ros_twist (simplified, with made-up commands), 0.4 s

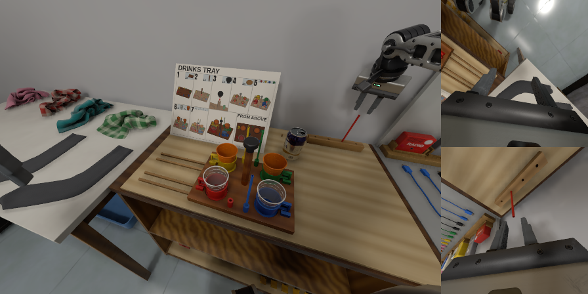R 499 -614 186, 16 -30 -94, 88 47 0, 28. L 345 300 243, 0 0 -100, 0 100 0, 75. Base. Head -13 41. Camera 122 -19 444, 73 -16 -66, -22 -98 0

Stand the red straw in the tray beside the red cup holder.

right_twist: {linear: {x: 0.004, y: -0.013, z: -0.001}, angular: {x: 0.01, y: 0.00, z: 0.01}}
right_gripper: {position: 0.028}
left_twist: {linear: {x: 0.000, y: 0.000, z: 0.000}, angular: {x: 0.00, y: 0.00, z: 0.00}}
left_gripper: {position: 0.075}
cmd_vel: {linear: {x: 0.000, y: 0.000}, angular: {z: 0.000}}
head: {pan: 0.00, tilt: 0.00}
